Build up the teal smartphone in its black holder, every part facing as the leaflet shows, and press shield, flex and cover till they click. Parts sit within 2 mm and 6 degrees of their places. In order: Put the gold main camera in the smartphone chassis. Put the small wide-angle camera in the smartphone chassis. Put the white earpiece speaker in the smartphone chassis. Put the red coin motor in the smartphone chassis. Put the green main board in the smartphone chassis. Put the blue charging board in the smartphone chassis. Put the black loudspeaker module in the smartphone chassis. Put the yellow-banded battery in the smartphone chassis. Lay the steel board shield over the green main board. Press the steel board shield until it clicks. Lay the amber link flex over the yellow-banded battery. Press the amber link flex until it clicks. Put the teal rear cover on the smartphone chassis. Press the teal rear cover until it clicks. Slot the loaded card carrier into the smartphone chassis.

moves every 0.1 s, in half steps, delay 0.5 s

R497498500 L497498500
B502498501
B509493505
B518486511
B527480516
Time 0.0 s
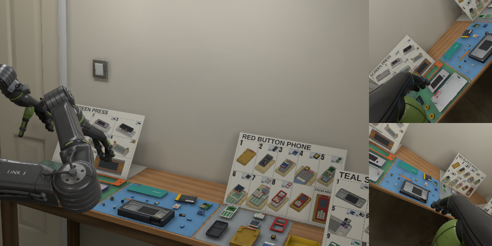C515 R438610545500600500563500577096t515488623i521606624m504606625r487607622l472604602e450595463 L378607606500600500437500422096t515512623i521394624m504394625r487393622l472396602e294577619

L510502501 B534474520
B541469523
B546465527
B550463529
R499498499 B552461530
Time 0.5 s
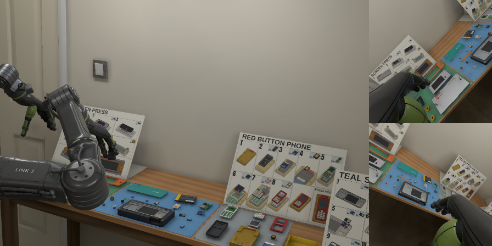C515 R440610547501600500562500578096t515488623i521606624m504606625r487607622l472604602e455595466 L379607608501600500438500421096t515512623i521394624m504394625r487393622l472396602e297577620

B552461530
B551462530
B549464529
B545467526
B538471522
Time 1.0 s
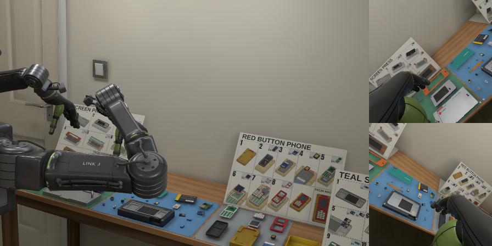C515 R464610566500600500555500584096t515488623i521606624m504606625r487607622l472604602e486595487 L398607620501600500446500416096t515512623i521394624m504394625r487393622l472396602e314577625

B531476518
B524482514
B515488509
B506495504
hold
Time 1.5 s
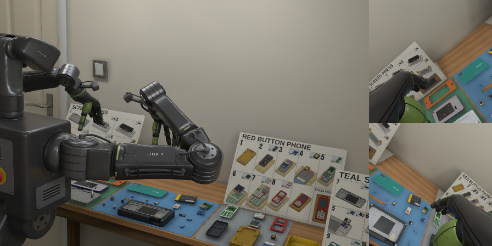C515 R490611591500600500545500589096t515488623i521606624m504606625r487607622l472604602e519595514 L418607638500600499456500410096t515512623i521394624m504394625r487393622l472396602e333577633

hold
hold
hold
hold
hold
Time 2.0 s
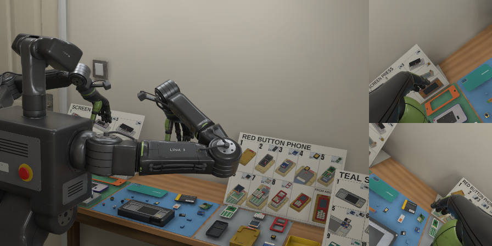C515 R499610602500600500541500591096t515488623i521606624m504606625r487607622l472604602e532595527 L425607646500600500460500408096t515512623i521394624m504394625r487393622l472396602e340577637

hold
hold
hold
hold
R497506499e501508502 L499506498e500508500
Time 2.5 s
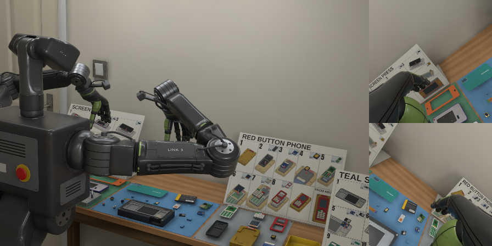C515 R498610602500600499541500591096t515488623i521606624m504606625r487607622l472604602e532595526 L425607646500600500460500408096t515512623i521394624m504394625r487393622l472396602e340577637

R497518499e501520502 L499518498e500520500
R499530498e501534502 L497532499e500534500
R499542498e500544500 L497542499e500544500
R497552499e501550497 L497552499e501552502
R497550499e499546498 L497550499e501548502
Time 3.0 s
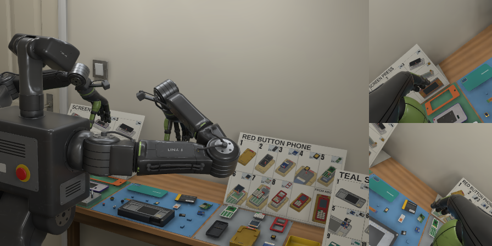C515 R498610602500600500541500591096t515488623i521606624m504606625r487607622l472604602e532595526 L424607645501600500460500408096t515512623i521394624m504394625r487393622l472396602e340577637

R499538498e500538500 L497538499e500540500
R499536498e500540500 L497536499e500540500
R496540498e501544502 L498540497e500542500
R496540498e499544503 L498542497e500544500
R497540499e499544503 L497542499e500544500
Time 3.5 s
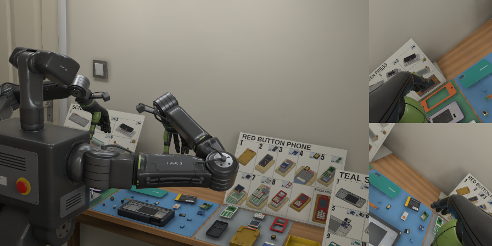C515 R498621602500600500541500591096t515488623i521606624m504606625r487607622l472604602e532604526 L425617645500600500460500408096t515512623i521394624m504394625r487393622l472396602e340587637

R498540501e500542500 L497540499e500542500
R499536498e500540500 L497536499e500540500
R499526498e500536504 L499528498e502536499
R497514499e499522506 L499512498e502520499
R497502499
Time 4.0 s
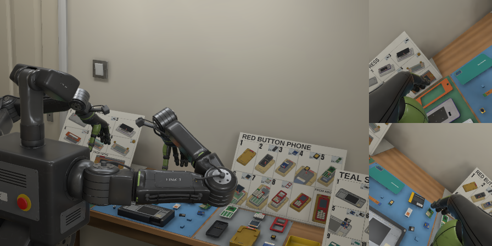C515 R498633602500600500541500591096t515488623i521606624m504606625r487607622l472604602e532616526 L424629645501600500460500408096t515512623i521394624m504394625r487393622l472396602e340599637

hold
hold
hold
R497496499 L496500500
R494480501 L484492505
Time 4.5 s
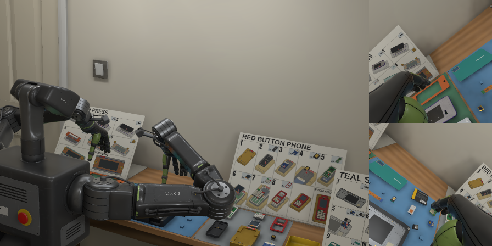C515 R498641602500600499541500591096t515488623i521606624m504606625r487607622l472604602e532626527 L424638645500600500460500408096t515512623i521394624m504394625r487393622l472396602e341608637

R492460505 L471484511
R488442507 L458478517
R486432511e491460534 L451474519
R486426511e489446528 L441468523
R487426510e487438520 L434464527
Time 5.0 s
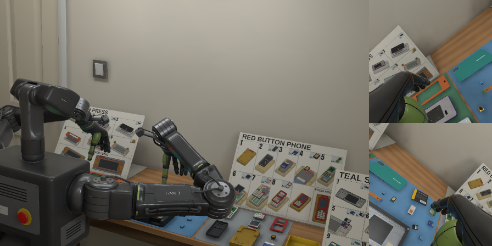C515 R498641602500600500541500591096t515488623i521606624m504606625r487607622l472604602e532626527 L424638646500600500460500408096t515512623i521394624m504394625r487393622l472396602e340608637

R488438507e487444513 L431462529
R490454506e490458506 L431464529
R495474503e494474501 L439466524
Re498494501 L447472521
L458476517
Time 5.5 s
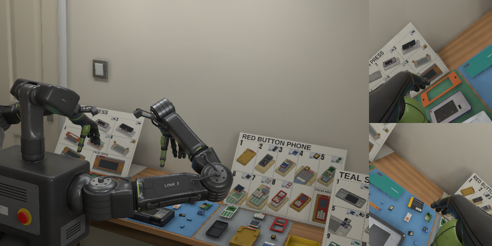C515 R496624605500600500541500591096t515488623i521606624m504606625r487607622l472604602e530617534 L411631651501600500460500408096t515512623i521394624m504394625r487393622l472396602e330608634

L470482512
L483490506
hold
hold
hold
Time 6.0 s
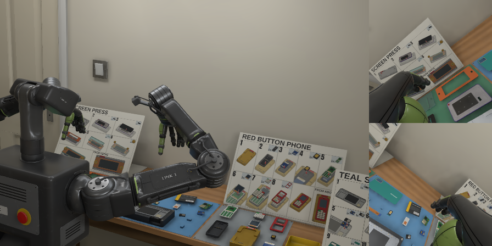C515 R494616607500600500541500591096t515488623i521606624m504606625r487607622l472604602e528607536 L395623659501600500460500409096t515512623i521394624m504394625r487393622l472396602e317608629

hold
hold
R498496497 L500496496
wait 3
E491501
E468504
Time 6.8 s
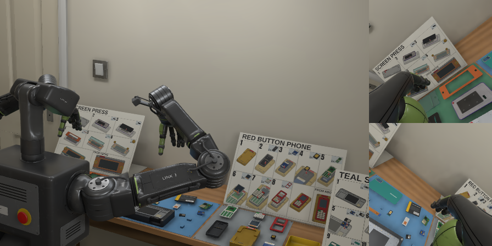C515 R494616607500600500541500591096t515488623i521606624m504606625r487607622l472604602e528607536 L392621660501600500460500409096t515512623i521394624m504394625r487393622l472396602e315608628

R501498497 E440508
E421510
E423510
E446507
hold
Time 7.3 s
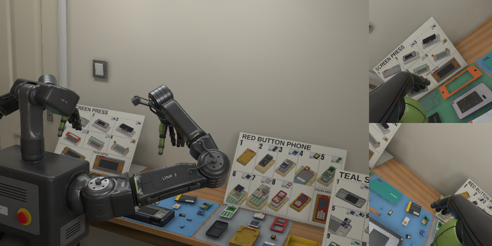C515 R494615606500600500541500591096t515488623i521606624m504606625r487607622l472604602e528607536 L392621660501600500460500409096t515512623i521394624m504394625r487393622l472396602e315608628

hold
hold
hold
hold
hold
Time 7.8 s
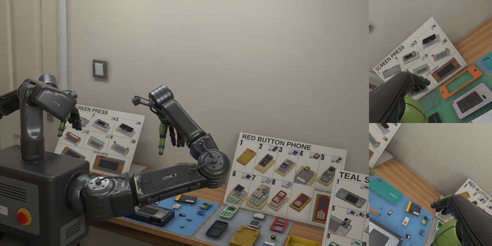C515 R494615606500600500541500591096t515488623i521606624m504606625r487607622l472604602e528607536 L392621660501600500460500409096t515512623i521394624m504394625r487393622l472396602e315608628

hold
Ri499500500m500495500r500499500
Ri497500500m500471496r500482501l500495503
Ri496500500m501447477r501452490l503467506
Ri495500500m502449460r502439461l507440489
Rm502471457r502459450l507445459
Rm501491473r501485464l502474455
Rm500499490r501498482l501496474
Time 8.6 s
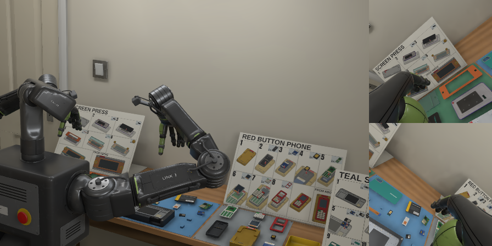C515 R494615606500600500541500591096t515488623i520606624m504602625r487605622l472604602e528607536 L392621660501600500460500409096t515512623i521394624m504394625r487393622l472396602e315608628

Rm500500497l500501491
Rr500500495l501500496
Rr500500498l501500498
Rl500500499
hold
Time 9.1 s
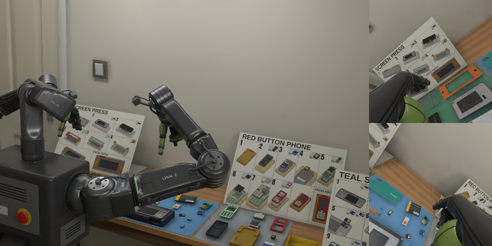C515 R494615606500600500541500591072t515488623i515605624m506544576r490540572l478539565e528607536 L392621660501600500460500409096t515512623i521394624m504394625r487393622l472396602e315608628

R494502501500502500500t500509502i500485502
R484512508t500512501i500483498
R473526513t500513501i500486495
R466536517t500509497i501487483
R462542519t500509492i501489486
R460544521502502501500t500512483i501490490
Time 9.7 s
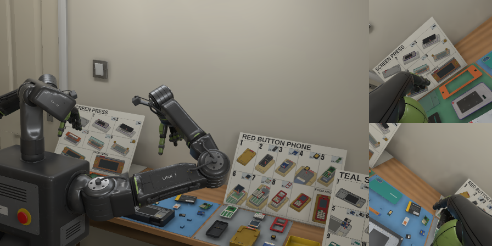C515 R494616606500600500541500591071t515488623i515605624m506544575r490540566l478539560e528607536 L392621660501600500460500409096t515512623i521394624m504394625r487393622l472396602e315608628

R462544519t500510485i501490497
R463546520500502500500t501511491i502488500
R463544520t501510497i501490500
R463546520t501511499i500495500
R463544520t501509500i500497500
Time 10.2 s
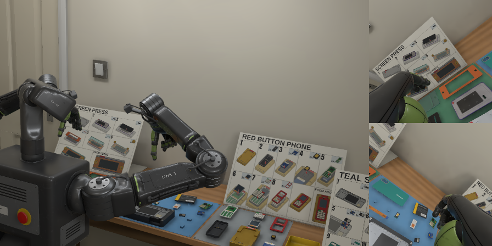C515 R486625611500600500542500591038t516508619i516577609m506544575r490540566l478539560e526609541 L392621660501600500460500409096t515512623i521394624m504394625r487393622l472396602e315608628

R462546519500502500500t501506500i500499500
R463546518t500498499i501497499
R464546519t500503497i502491496m500500498r500501498l501501498
R464544519502502501500t500502500i499500500m500499500r500501500l501500500
R464546519t500503501i499503501m500500501
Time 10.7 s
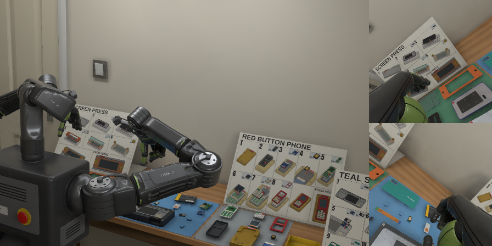C515 R477636617500600500543500590015t517524607i518564608m506544574r490540566l478539560e524613550 L392621660501600500460500409096t515512623i521394624m504394625r487393622l472396602e315608628

R464546519m500500501r500500501
R465546522501502498500
R463546520
R464546519
R466546517
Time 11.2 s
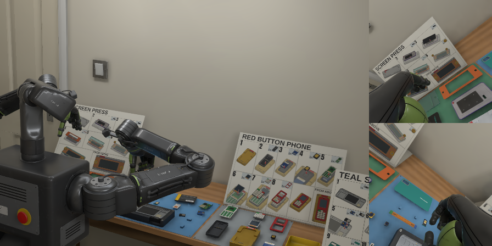C515 R466651624500600500545500589006t517531606i518560607m506543574r490540565l479539559e519618560 L392621660501600500460500409096t515512623i521394624m504394625r487393622l472396602e315608628

R467546518502502501500
R467546518
R468542517
R473536513500502500500
R481528509
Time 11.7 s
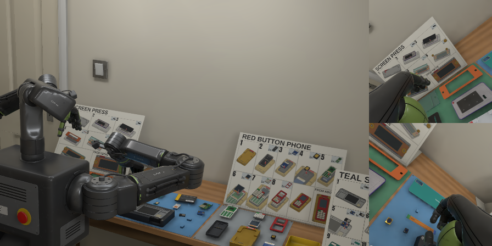C515 R457663630501600500545500589007t517531607i518562607m506544574r490540566l479539560e512624570 L392621660501600500460500409096t515512623i521394624m504394625r487393622l472396602e315608628

R489520505
R496508502
hold
R500498497
hold
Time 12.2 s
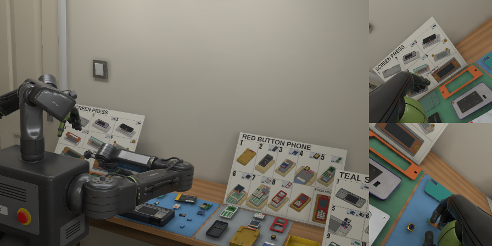C515 R448675635501600500547500588007t517531607i518562607m506544574r490540566l479539560e504630577 L392621660501600500460500409096t515512623i521394624m504394625r487393622l472396602e315608628

R500502497
R496508495
R493514493
R495516494
R496516495
R498512496
R498510496500500503500
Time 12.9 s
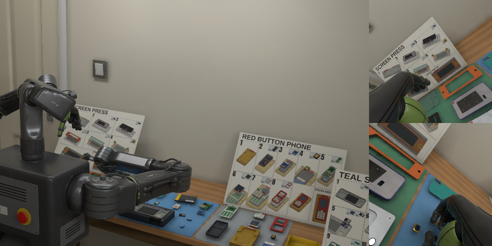C515 R447679636501600500547499588007t517531607i518562607m506544574r490540566l479539560e502632578 L392621660501600500460500409096t515512623i521394624m504394625r487393622l472396602e315608628

R498508496
R501506496
hold
hold
R501492498i500500501
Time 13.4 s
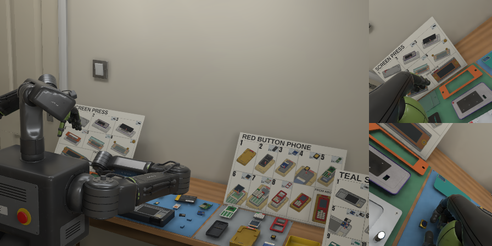C515 R445683635501600500547499588007t517531607i518562607m506544574r490540566l479539560e502634579 L392621660501600500460500409096t515512623i521394624m504394625r487393622l472396602e315608628

R498482499
R493474503
R488474503
R488482503
R490494503
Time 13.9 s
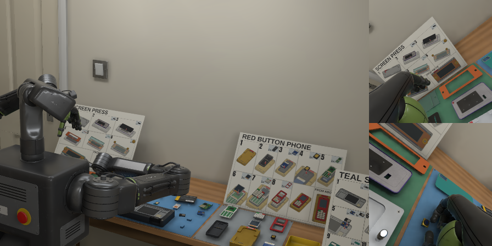C515 R445684635500600500547500588007t517532606i518563607m506544574r490540566l479539560e502635578 L392621660501600500460500409096t515512623i521394624m504394625r487393622l472396602e315608628

R494504501
R498510499
R501510498
R501506498
hold
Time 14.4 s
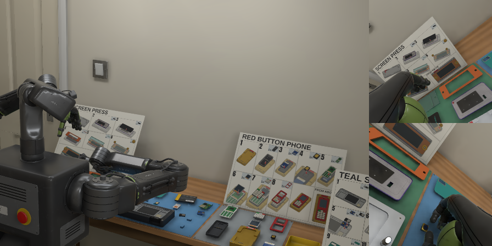C515 R442679636500600500547500588007t517531607i518563608m506543574r490540566l479539560e500632580 L392621660501600500460500409096t515512623i521394624m504394625r487393622l472396602e315608628

hold
hold
hold
hold
R502498497
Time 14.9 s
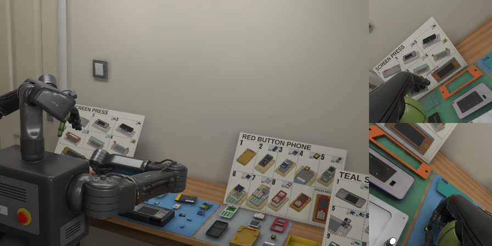C515 R442682637500600500547500588007t517531607i518563608m506543574r490540566l479539560e499633581 L392621660501600500460500409096t515512623i521394624m504394625r487393622l472396602e315608628

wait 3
Rt500505500i500494500
hold
Ri501494500
Rt500498499i500499499
Rt501500498i501497497m500500499r500500499l500500499
Rt501501498i501497498m500500497r500500497l500500497
R502492497i500497499m500500497
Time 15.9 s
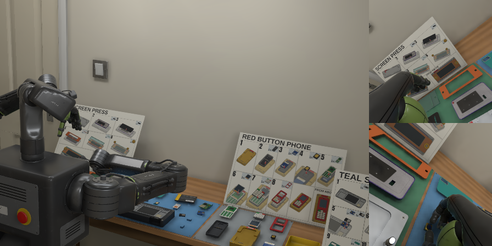C515 R442682637500600500547500588003t517534607i518560609m506543574r490540566l479539560e499633580 L392621660501600500460500409096t515512623i521394624m504394625r487393622l472396602e315608628

R503484495t500502499i500497499m500500497r500500497l500500497
R507478493501500498500t500502499i501496498m500500497r500500497
R515476489m500500497l501501498
R524474483503500500500m500500497r500501498l500501498
R531476478504500498500
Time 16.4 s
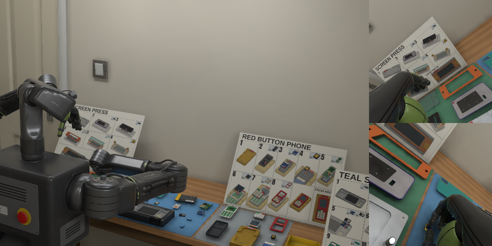C515 R442682637500600500547500588002t518534606i519557607m506543573r490540565l479539559e499633580 L392621660501600500460500409096t515512623i521394624m504394625r487393622l472396602e315608628

R537480472505500496500
R545482468507500497500
R550486464506500499500
R550492464506500499500
R548496468507500497500
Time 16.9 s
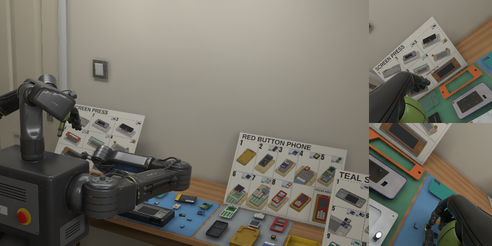C515 R446676634501600502547498588002t518534606i519557608m506544567r490541560l479540555e502630578 L392621660501600500460500409096t515512623i521394624m504394625r487393622l472396602e315608628

R541502470m500501499r499501499l500501499
R532508476504500498500
R523512482
R513510489
R505504496
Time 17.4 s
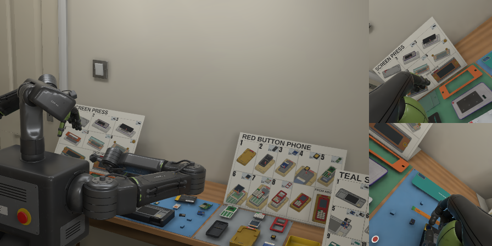C515 R457673626502600507547493588002t518534606i519557608m506543567r490541560l478540554e513628568 L392621660501600500460500409096t515512623i521394624m504394625r487393622l472396602e315608628

hold
hold
R501502498502500504500
R504504498504502508500
R504506498504502508500
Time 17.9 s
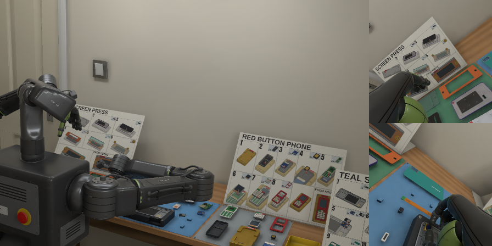C515 R465675621504599510547489588002t518534606i519557608m506544566r490542559l478541553e520630559 L392621660501600500460500409096t515512623i521394624m504394625r487393622l472396602e315608628

R503506500503500507500
R501504498502500504500
R501502498502500504500
R500500497
hold
hold
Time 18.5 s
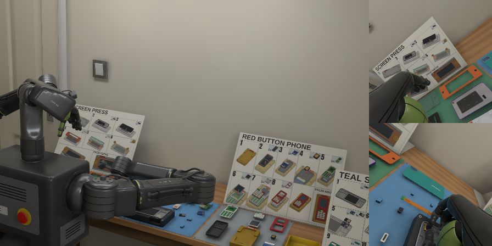C515 R465676621500599512548489587002t518534606i519557608m506544566r490542559l478541553e521631557 L392621660501600500460500409096t515512623i521394624m504394625r487393622l472396602e315608628

hold
hold
R500500497
R498500499
hold
hold
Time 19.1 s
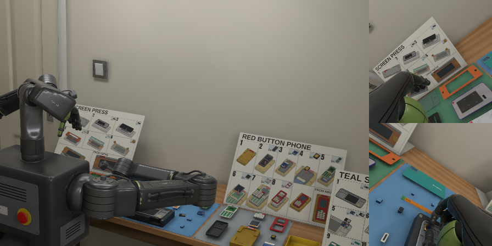C515 R465677621497599513548490587002t518534606i519557608m506544566r490542559l478541553e522632555 L392621660501600500460500409096t515512623i521394624m504394625r487393622l472396602e315608628

Ri500497499
Rt500501500i500499500
Rt500499500i500501500
Rt500496501i500504500
Rt500497500
R500498497t500499500i500502500
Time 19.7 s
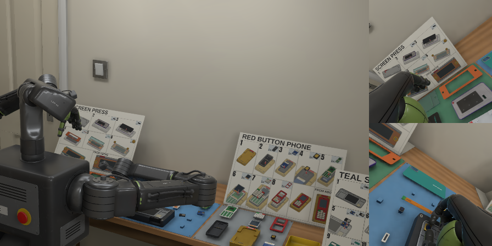C515 R465677621497599513548490587002t518534606i519557608m506544566r490542559l478541553e522632556 L392621660501600500460500409096t515512623i521394624m504394625r487393622l472396602e315608628

hold
R500492497
R501484498
R500478500494500498500i500501500m500499503r500500502l500500502
R500474500486500495500t500501500i499502500m500499505r500499505
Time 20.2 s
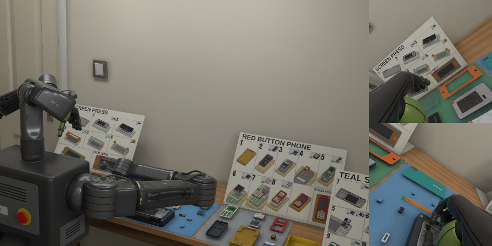C515 R465678621497599513548490587006t518531607i519559608m506544566r490542559l478541553e522632556 L392621660501600500460500409096t515512623i521394624m504394625r487393622l472396602e315608628

R499472502482500494500m500500506l501498504
R499472502483500496500m500500505r500498503
R500480500490500497500r500500502l501499503
Rr500500502
hold
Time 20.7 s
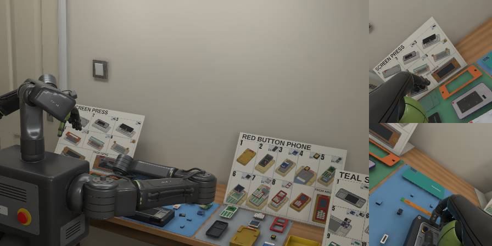C515 R465675621497599512548491587007t518531607i519561608m506544567r490542559l478541554e521630556 L392621660501600500460500409096t515512623i521394624m504394625r487393622l472396602e315608628

Rl500500501
R497498500
R487500508t500503499i500497499m500500499r500500499l500500499
R476502517t499500500i500499500m500500501r501500500l501500500
R467510526t500502499i500498499m500500499r500500499l501500500
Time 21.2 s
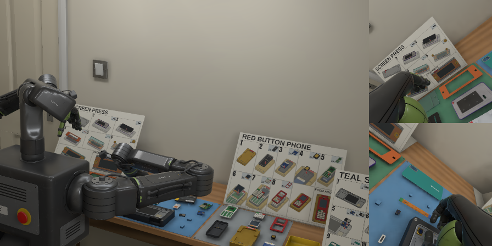C515 R465670621500600500548500588006t518532607i518563608m506543574r490540566l479539559e519625560 L392621660501600500460500409096t515512623i521394624m504394625r487393622l472396602e315608628

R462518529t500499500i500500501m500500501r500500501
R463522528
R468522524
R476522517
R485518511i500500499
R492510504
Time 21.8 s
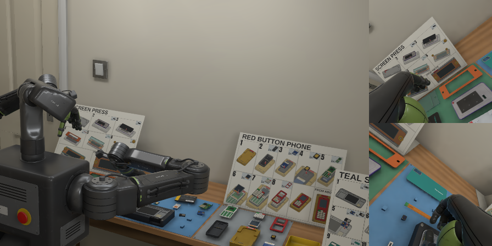C515 R460671625500600500548500588004t518533606i518561607m506543574r490540566l479539559e515626566 L392621660501600500460500409096t515512623i521394624m504394625r487393622l472396602e315608628

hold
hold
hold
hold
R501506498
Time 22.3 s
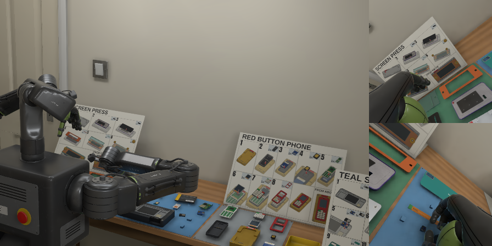C515 R453677632501600500548500588005t518532606i518561608m506543574r490540566l479539559e508629573 L392621660501600500460500409096t515512623i521394624m504394625r487393622l472396602e315608628

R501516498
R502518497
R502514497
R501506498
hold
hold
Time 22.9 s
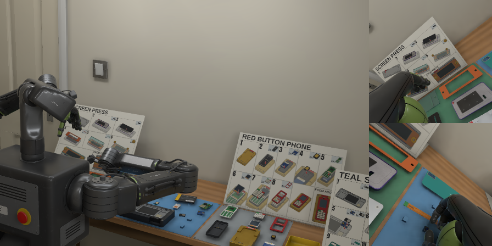C515 R452678632501600500548500588005t518532606i518561608m506543574r490540566l479539559e508630574 L392621660501600500460500409096t515512623i521394624m504394625r487393622l472396602e315608628

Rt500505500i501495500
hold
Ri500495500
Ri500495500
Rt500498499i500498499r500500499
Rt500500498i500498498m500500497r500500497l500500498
